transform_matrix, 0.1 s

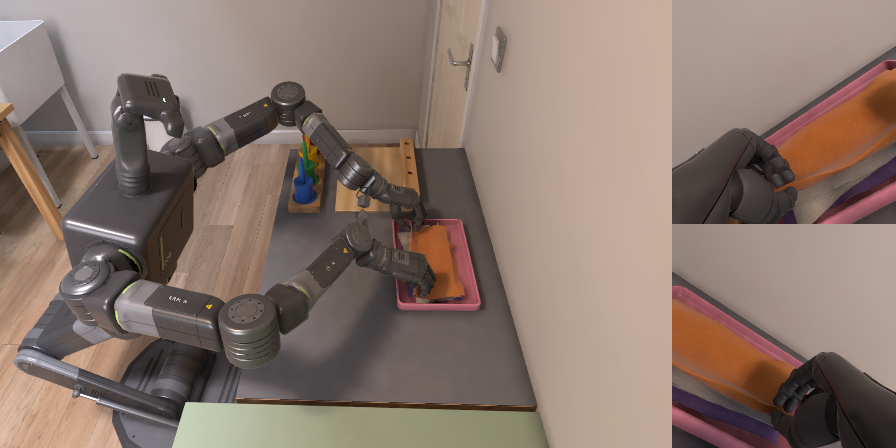R 692 22 38, 26 10 -96, 96 5 26, 4, tips 15 40 123, 21 58 125, 4 59 125, -13 60 122, -27 61 109. L 676 219 37, 27 -6 -96, -96 -10 -26, 4, tips 16 -39 123, 21 -58 125, 4 -59 125, -12 -59 122, -27 -60 109. Base. Camera 633 -726 891, -12 73 -67, 99 14 -4
right matrix: -0.079 0.963 0.258 0.692 0.993 0.054 0.101 0.022 0.084 0.265 -0.961 0.038; gripper: 0.004; thumb: 0.015 0.040 0.123; index: 0.021 0.058 0.125; middle: 0.004 0.059 0.125; ring: -0.013 0.060 0.122; little: -0.027 0.061 0.109
left matrix: 0.082 -0.961 0.265 0.676 -0.993 -0.101 -0.058 0.219 0.083 -0.259 -0.962 0.037; gripper: 0.004; thumb: 0.016 -0.039 0.123; index: 0.021 -0.058 0.125; middle: 0.004 -0.059 0.125; ring: -0.012 -0.059 0.122; little: -0.027 -0.060 0.109
base: 0.000 0.000 0.000

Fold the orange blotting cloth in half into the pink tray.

right matrix: -0.077 0.968 0.240 0.691 0.993 0.053 0.103 0.022 0.087 0.247 -0.965 0.037; gripper: 0.021; thumb: 0.015 0.029 0.125; index: 0.021 0.063 0.125; middle: 0.004 0.063 0.125; ring: -0.013 0.063 0.122; little: -0.027 0.065 0.109
left matrix: 0.083 -0.964 0.252 0.675 -0.993 -0.100 -0.058 0.218 0.082 -0.245 -0.966 0.037; gripper: 0.020; thumb: 0.015 -0.029 0.125; index: 0.021 -0.063 0.125; middle: 0.004 -0.062 0.125; ring: -0.012 -0.064 0.122; little: -0.027 -0.066 0.109
